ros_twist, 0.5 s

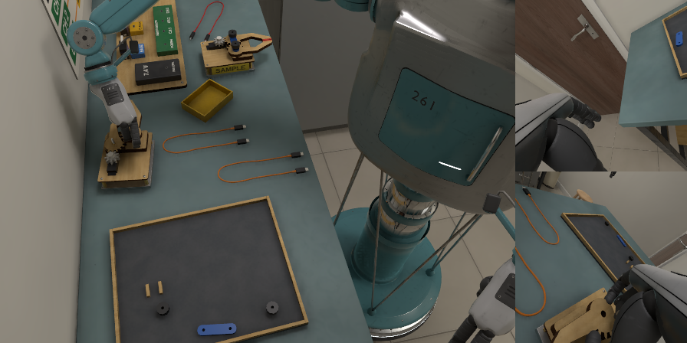R 422 -539 78, 1 -1 -100, 43 90 -1, 26, tips 16 19 107, 16 75 107, 6 45 63. L 393 194 150, 0 0 -100, -100 0 0, 96, tips 15 12 123, 21 -106 124, 4 -106 125. Base. Camera 742 67 814, -46 -36 -81, -62 79 0

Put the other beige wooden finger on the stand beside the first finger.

right_twist: {linear: {x: -0.002, y: 0.001, z: -0.018}, angular: {x: -0.01, y: 0.01, z: 0.00}}
right_gripper: {position: 0.010}
right_thumb: {thumb_x: 0.000, thumb_y: 0.000, thumb_z: 0.000}
right_index: {index_x: 0.000, index_y: 0.000, index_z: 0.000}
right_middle: {middle_x: 0.000, middle_y: 0.000, middle_z: 0.000}
left_twist: {linear: {x: 0.000, y: 0.000, z: 0.000}, angular: {x: 0.00, y: 0.00, z: 0.00}}
left_gripper: {position: 0.096}
left_thumb: {thumb_x: 0.000, thumb_y: 0.000, thumb_z: 0.000}
left_index: {index_x: 0.000, index_y: 0.000, index_z: 0.000}
left_middle: {middle_x: 0.000, middle_y: 0.000, middle_z: 0.000}
cmd_vel: {linear: {x: 0.000, y: 0.000}, angular: {z: 0.000}}
